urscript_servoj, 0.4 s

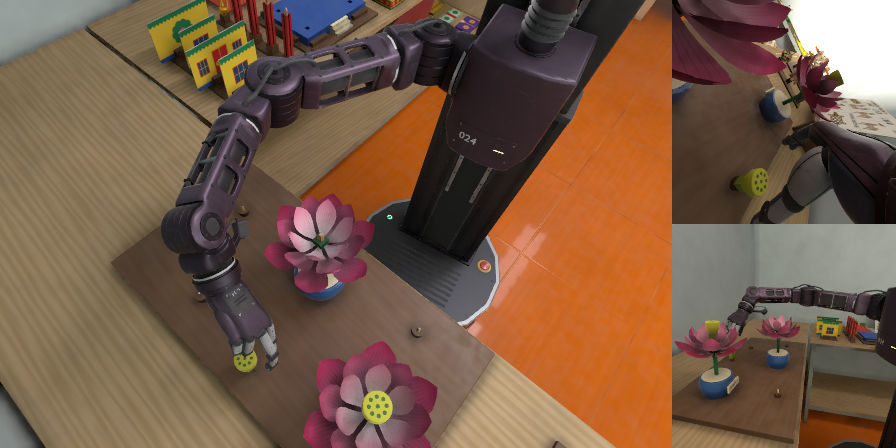R joints 96 36 -99 56 130 -58 -80, 648 -162 129, 32 0 -95, 11 99 4, 81, tips 13 -11 103, 20 86 105, 5 89 105, -8 34 55, -18 33 50. Torso joints 532. Base. Camera 732 18 752, -46 -24 -86, -52 85 4
servoj([1.6687, 0.6230, -1.7277, 0.9733, 2.2610, -1.0135, -1.4009])
rq_move(0)
set_thumb([0.013, -0.011, 0.103])
set_index([0.020, 0.086, 0.105])
set_middle([0.005, 0.089, 0.105])
set_ring([-0.008, 0.034, 0.055])
set_little([-0.018, 0.033, 0.050])
set_torso([0.532])
set_base([0.000, 0.000, 0.0000])

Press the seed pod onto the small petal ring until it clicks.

servoj([1.6096, 0.5878, -1.7039, 0.8931, 2.2642, -1.0120, -1.4611])
rq_move(82)
set_thumb([0.013, 0.008, 0.104])
set_index([0.020, 0.072, 0.105])
set_middle([0.005, 0.072, 0.105])
set_ring([-0.008, 0.034, 0.056])
set_base([0.000, 0.000, -0.0001])
